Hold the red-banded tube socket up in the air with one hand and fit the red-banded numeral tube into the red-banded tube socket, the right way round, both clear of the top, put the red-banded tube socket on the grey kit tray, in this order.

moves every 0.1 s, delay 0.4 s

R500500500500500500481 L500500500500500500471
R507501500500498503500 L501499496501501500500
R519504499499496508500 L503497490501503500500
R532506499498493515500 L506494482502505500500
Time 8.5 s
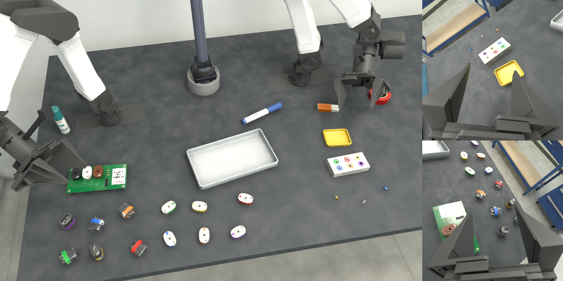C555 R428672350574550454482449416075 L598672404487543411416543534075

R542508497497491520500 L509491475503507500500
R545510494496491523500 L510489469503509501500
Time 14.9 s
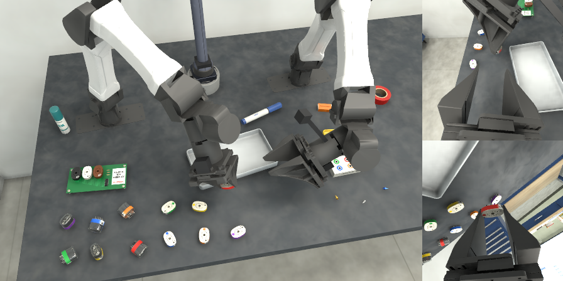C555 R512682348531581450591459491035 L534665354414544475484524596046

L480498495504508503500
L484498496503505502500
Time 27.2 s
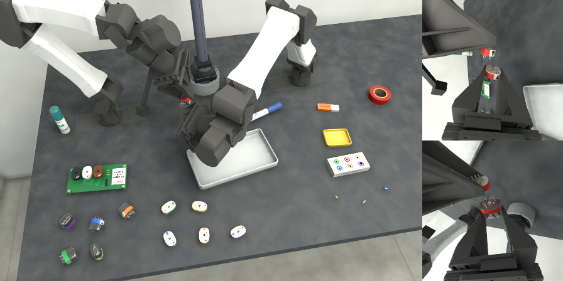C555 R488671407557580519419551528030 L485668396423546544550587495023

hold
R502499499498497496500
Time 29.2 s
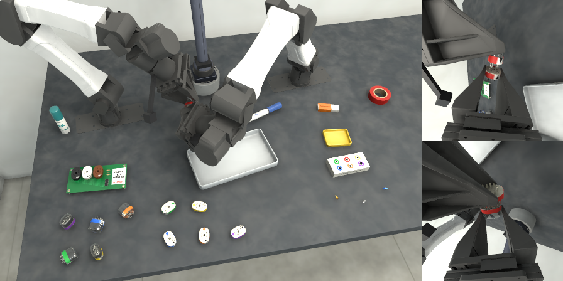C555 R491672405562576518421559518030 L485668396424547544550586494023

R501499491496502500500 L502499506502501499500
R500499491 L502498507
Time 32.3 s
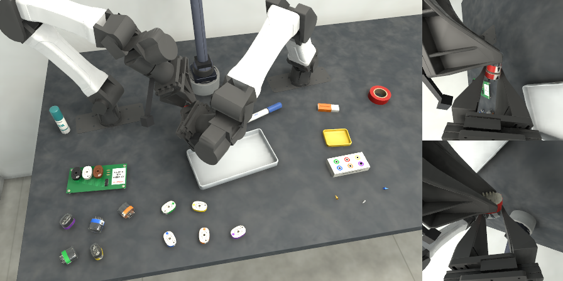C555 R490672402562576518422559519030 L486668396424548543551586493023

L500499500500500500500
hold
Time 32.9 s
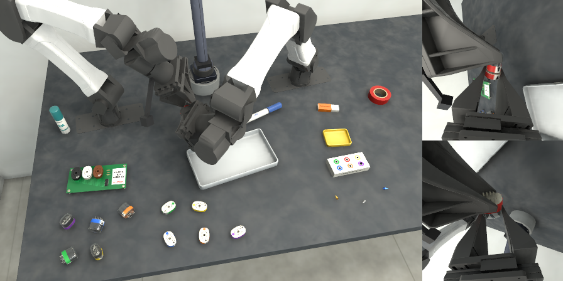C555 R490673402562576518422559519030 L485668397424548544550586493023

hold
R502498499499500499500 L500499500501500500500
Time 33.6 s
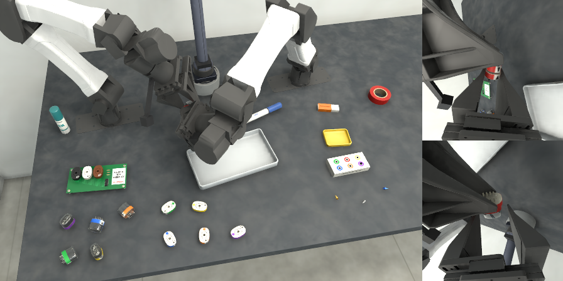C555 R490673402562576517422559519050 L485668396424548544550586493023

R497493483489511499500 L500498487524485491500
R496494483489511498500 L499499487525484490500
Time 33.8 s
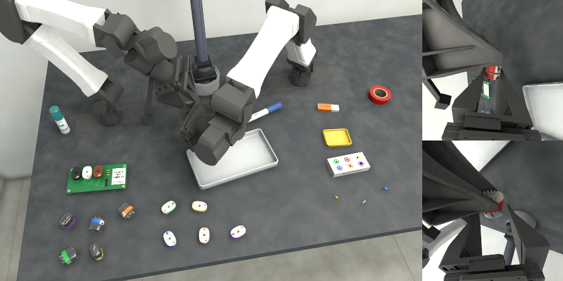C555 R490672402563576516422560518050 L486669396424548544552586496023

R496495482488512498500 L498499487525484490500
R495495481489512498500 L498499487525484490500
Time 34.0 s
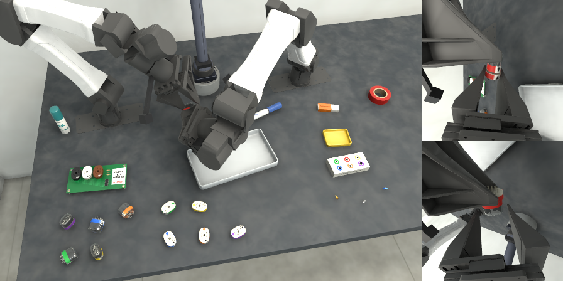C555 R490671401564576511423562517050 L486669394423547543555584506023

R496494479489513498500 L499499487524484490500
R496492477489513498500 L500497487524484490500
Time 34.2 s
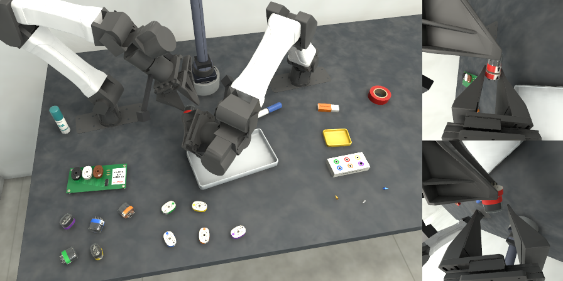C555 R490671400564576505424563517050 L487670392422546543557580518023

R496492477489513498500 L500495487524484490500
R496492477490513498500 L499494487524484490500
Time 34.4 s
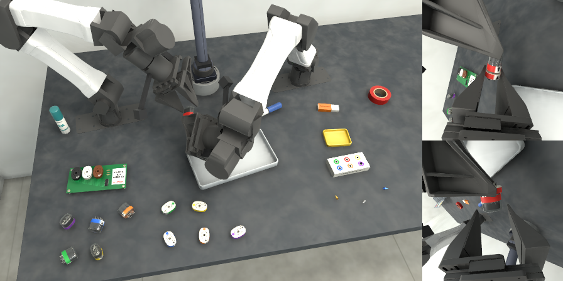C555 R489670398565576499425564517050 L487670390421545542559574531023

R497494478490513498500 L499494488523484490500
R497495479491512498500 L499495488521485491500
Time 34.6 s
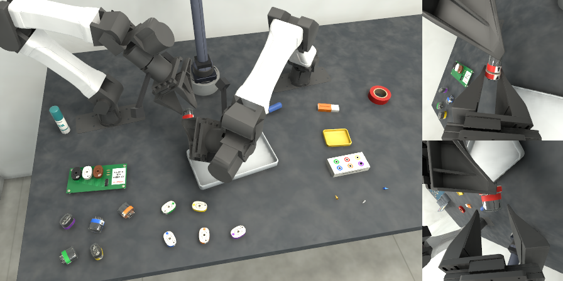C555 R488670396565575493426565517050 L487670389421545541560568543023

R497496480492511498500 L499495489519486491500
R497497482494510498500 L499496490515488492500
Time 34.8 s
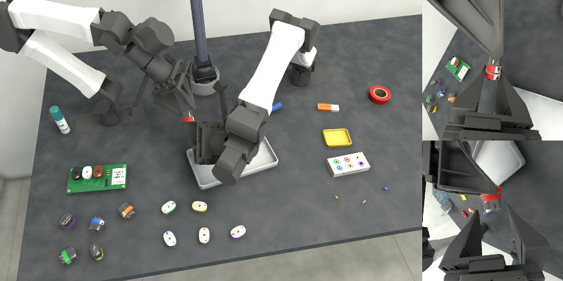C555 R488669393565575486427566517050 L488670387420545540560559554023

R498497485495508498500 L499497492512491494500
L499498494508493496500
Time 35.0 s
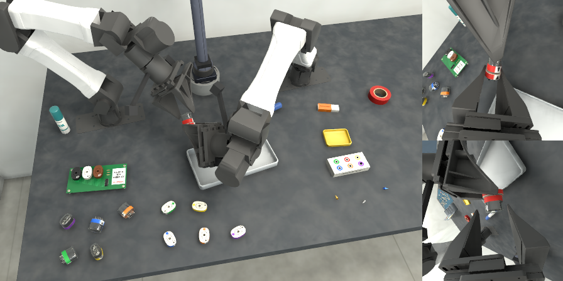C555 R487668390564574479428567518050 L488670385419544539559550564023

hold
hold
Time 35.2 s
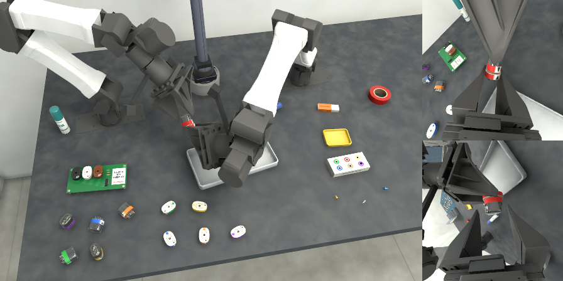C555 R487668388563573474429568519050 L488670384419545538556542571023

hold
hold
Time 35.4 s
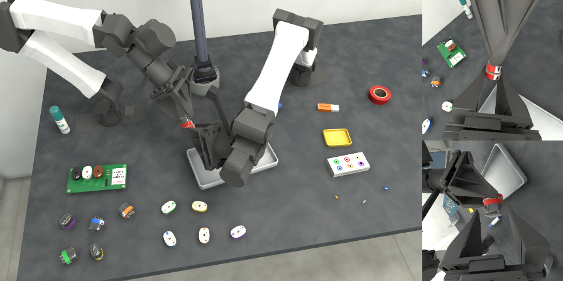C555 R486668386563572470430569520050 L488669383418545537554536576023

hold
R500502500501501500500
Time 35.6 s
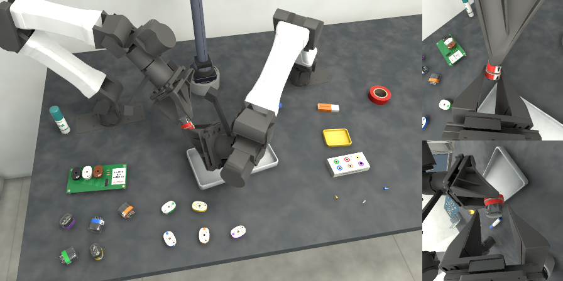C555 R486668385563572469431569520050 L488670383418545537553533578023

R499505502503501500500
R499507503504501501500
R498508503505501501500
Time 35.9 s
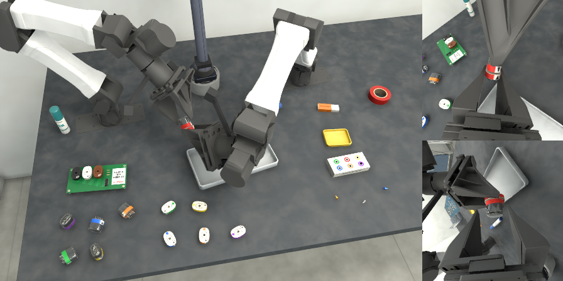C555 R486668385563571469431569520050 L488670383418545536553533578023

hold
hold
hold
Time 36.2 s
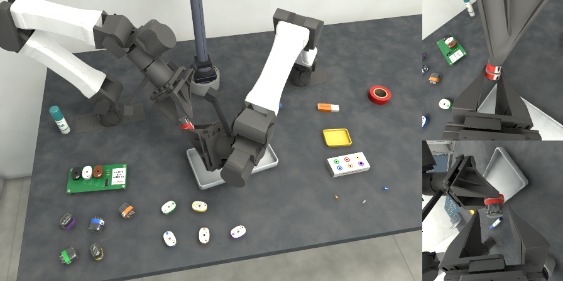C555 R486668385562572469431569520050 L488670383418545536553533578023

hold
R498504502502500501460
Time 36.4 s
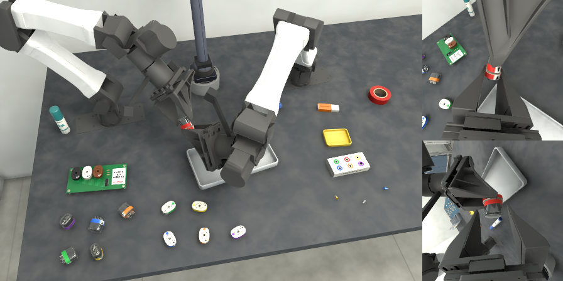C555 R486669385562572470431569522050 L488670383418545536553533578023

R498504502502500501460
R498503502502500501460
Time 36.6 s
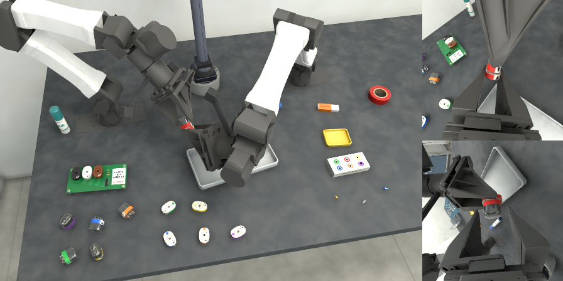C555 R486669386562573470431569523050 L488670383418545536553533578023

R498503502502500501470
hold
hold
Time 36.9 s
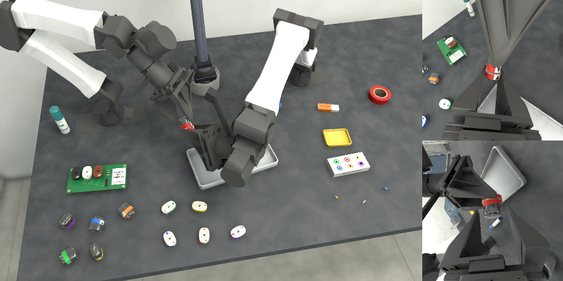C555 R486669386562573470431568523048 L488670383418545536553533578023

L500498499500500500500
hold
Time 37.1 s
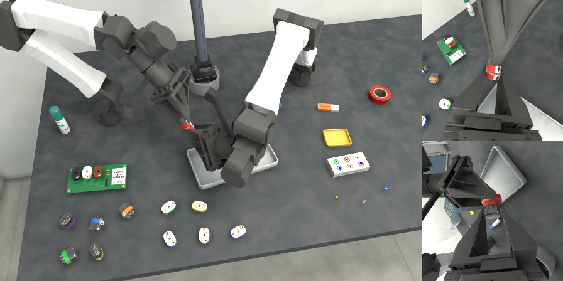C555 R486669386562573471431568523030 L488670383418545536553533579023

hold
L500498499500500500521
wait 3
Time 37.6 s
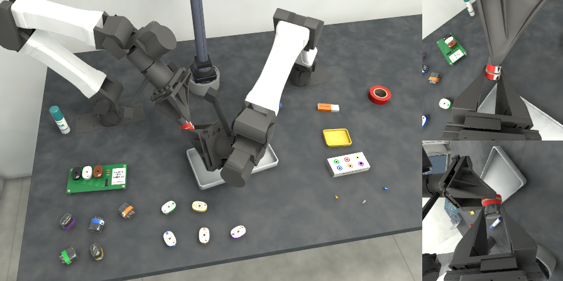C555 R486669386562573471431569523030 L488670382418545536553533578023

R498502503501500500500 L502498499
R495497507500500499500 L512492495500499500500
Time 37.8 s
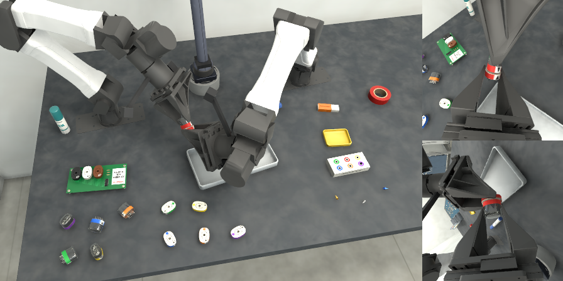C555 R486669386562573471431568523030 L488669382418545536553533578036

R492494510501501498500 L524487491499498500500
R495495507505507499500 L538484492499492500500
R501499500511513500500 L548483497499486500500
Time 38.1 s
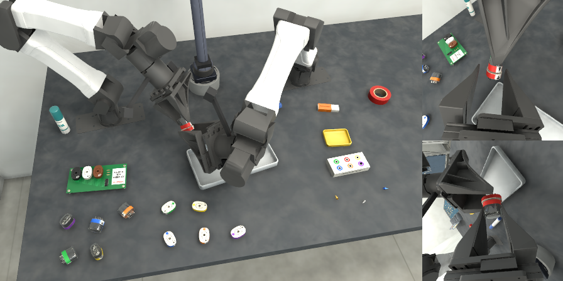C555 R486670386562573471430568523030 L488669382418545536553533578044

R507503492515519501500 L555486504499481500500
R511505489518522500500 L557491506498478500500
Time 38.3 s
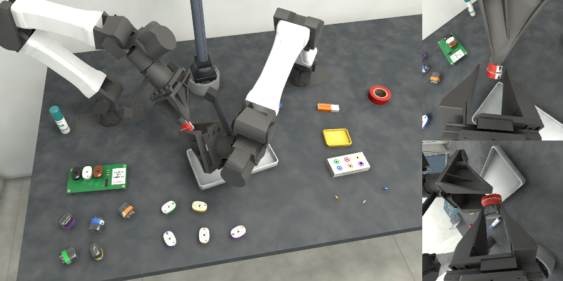C555 R486669386563573472431569522030 L488669382418545536553533579044

R512507490520522500500 L558494507497476501500
R512508491521522500500 L558495509496475501500
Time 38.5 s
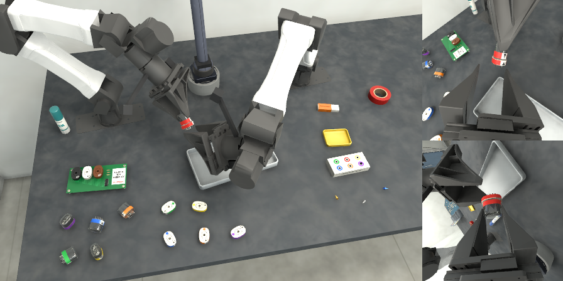C555 R486668388564572473432570522030 L493667379417545533550534580044

R512509492522522500500 L559495511496476501500
R513509492522522500500 L557495511496477501500
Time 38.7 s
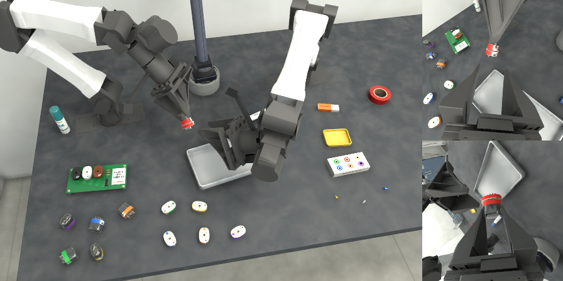C555 R487668387561574472433567531030 L502664381415545526543532584044

R513508493523522500500 L551496510496479501500
R514508494523523500500 L542496509498482502500
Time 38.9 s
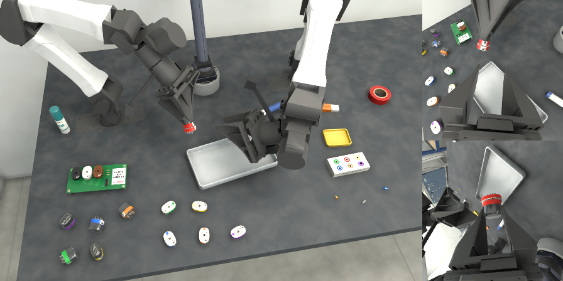C555 R488669385557577471436564543030 L511663383412545516533532589044

R513508495523523500500 L532496507498486503500
R513509495522523500500 L524496504499490503500
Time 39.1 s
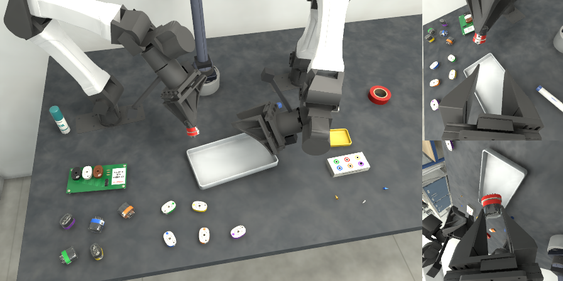C555 R491669383554580472441559555030 L520662385411545504521533592044

R512510494522523500500 L514496502498494503500
R513510495522523500500 L507496502
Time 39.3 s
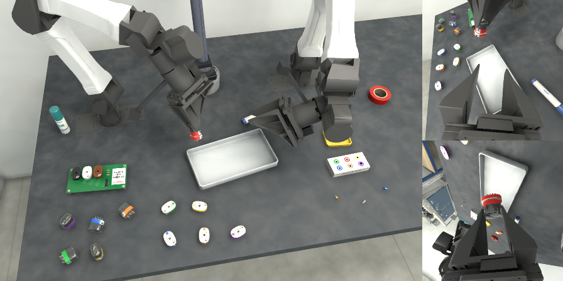C555 R493670381550583474447553566030 L529662387411545492509535593044

R513511496523523500500
R513512497523523500500
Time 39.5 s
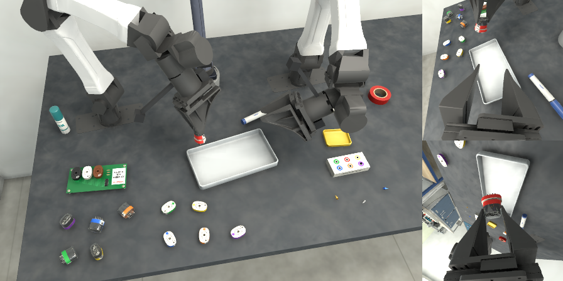C555 R496671379548585477455546576030 L535662389412545484501535594044

R511514499523523500500
R509516500522522500500
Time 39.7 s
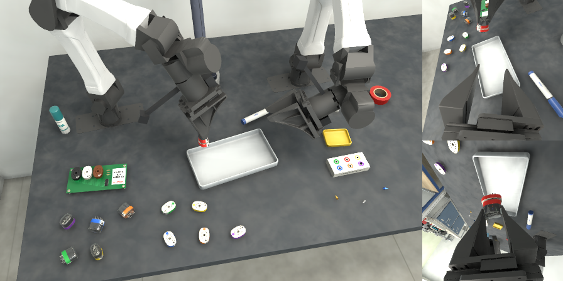C555 R498672377545587480463538585030 L538662389413544480496536593044

R507517502520521499500
R505517504518518498500
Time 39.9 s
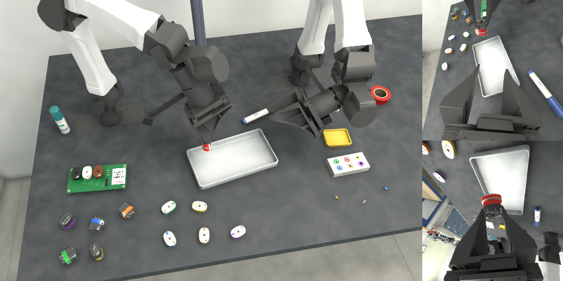C555 R501673375543589484473530591030 L539661389413544479495536593044

R503518506514514498500
R504518506
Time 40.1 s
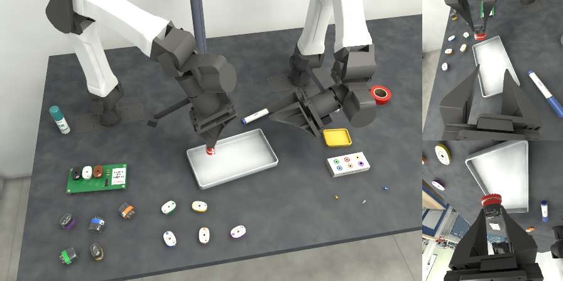C555 R503675374542590488483521596030 L539661389413544479495536593044

R504515505
R505509503503503498500
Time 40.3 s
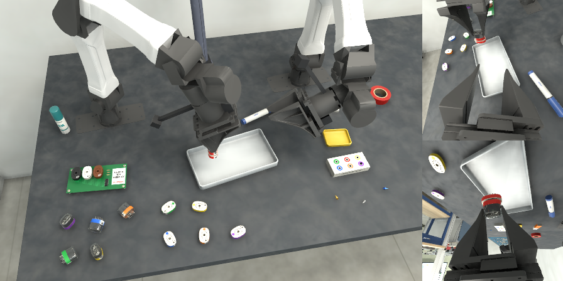C555 R504678373540591492492512599030 L539661389413544479495536593044

hold
hold
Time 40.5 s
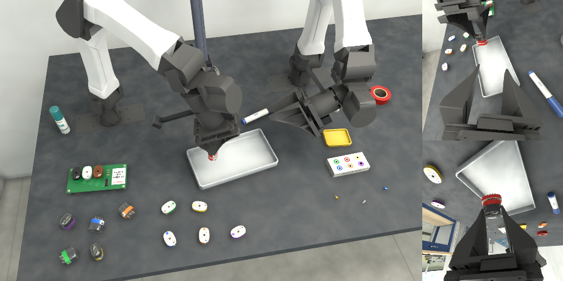C555 R504680373539592496500505600030 L539661389413544479495536593044

hold
hold
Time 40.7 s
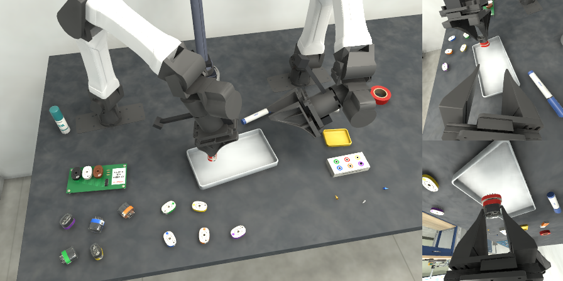C555 R503683374539592498503501600030 L539661389413544479495536593044

R503509500
R504517500500501500500
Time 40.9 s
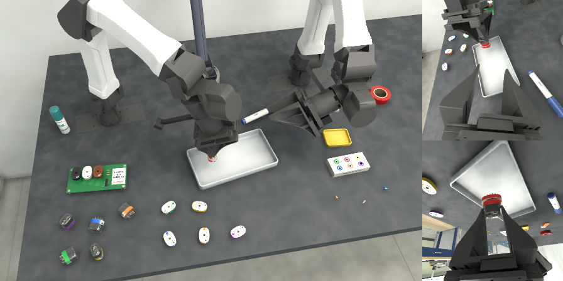C555 R504684374539592498504501600030 L539661389413544479495536593044

R504524500499501500500
R504524499
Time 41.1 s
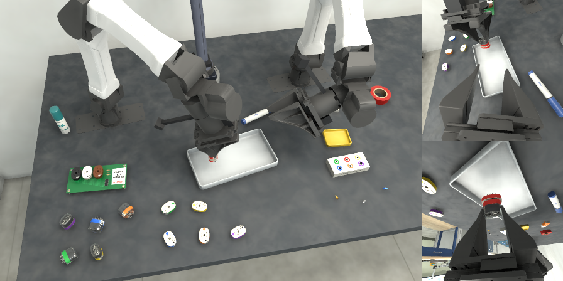C555 R504684374540592498504501600030 L539661389413544479495536593044

R505520497
R506516496497502498500
